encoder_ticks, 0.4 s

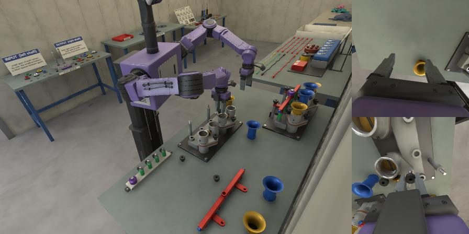R joints 102 3 71 97 -55 -84 -135, 387 82 126, 0 -1 -100, -94 35 0, 26. L joints 135 67 30 107 78 83 -11, 468 380 141, 0 0 -100, -27 -96 0, 78. Torso joints 813. Base. Camera 634 -841 781, -41 70 -59, 89 44 -10
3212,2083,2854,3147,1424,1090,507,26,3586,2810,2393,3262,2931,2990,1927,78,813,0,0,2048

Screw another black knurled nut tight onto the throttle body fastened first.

3198,2077,2843,3141,1406,1104,504,0,3586,2810,2393,3262,2931,2990,1927,78,813,0,0,2048
